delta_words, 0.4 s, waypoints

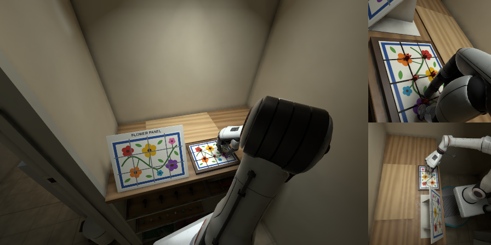R 227 614 508, -1 100 0, -85 -1 53, 5, tips 21 48 177, 22 86 178, 9 62 100, -14 58 89, -31 56 82. Base. Camera 1517, 0 62 79, 100 0 0

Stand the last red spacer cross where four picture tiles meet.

R up 9 open 1t500501500i499499500m500500504r500500503l500500502
